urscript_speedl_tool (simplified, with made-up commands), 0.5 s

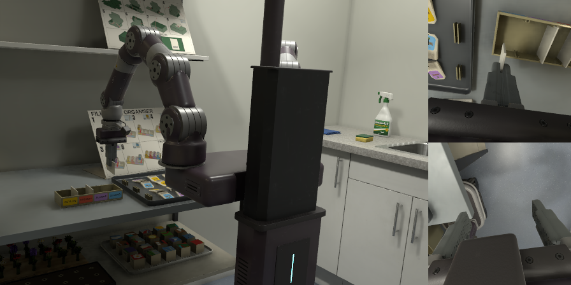R 268 389 1686, 0 100 0, 81 0 58, 94. L -347 353 1429, -2 100 4, -82 1 -57, 2. Base. Camera 475, 1 18 98, 100 -5 0

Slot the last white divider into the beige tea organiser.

right: speedl(in_tool([0.000, -0.001, 0.000, 0.00, 0.00, 0.00]), a=5)
right: rq_move(0)
left: speedl(in_tool([0.054, 0.060, 0.062, -0.01, -0.17, -0.03]), a=5)
left: rq_move(255)
set_base([0.000, 0.000, 0.000])
